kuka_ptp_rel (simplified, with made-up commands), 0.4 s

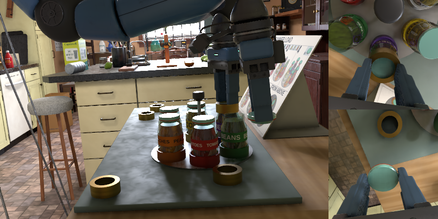R joints 7 34 69 0 -97 0, 649 -284 153, 10 -1 -99, 12 99 0, 47. L joints -24 44 48 0 -91 49, 623 -30 132, 0 0 -100, -42 91 0, 38. Torso joints 815. Base. Camera 511 -881 290, -5 98 -20, 100 4 -7

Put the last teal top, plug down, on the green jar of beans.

R: PTP_REL {A1 0.01, A2 0.05, A3 -0.12, A4 0.01, A5 0.05, A6 -0.01}
R: GRIP(41.9)
L: PTP_REL {A1 0.03, A2 0.37, A3 -0.81, A4 0.09, A5 0.24, A6 -45.89}
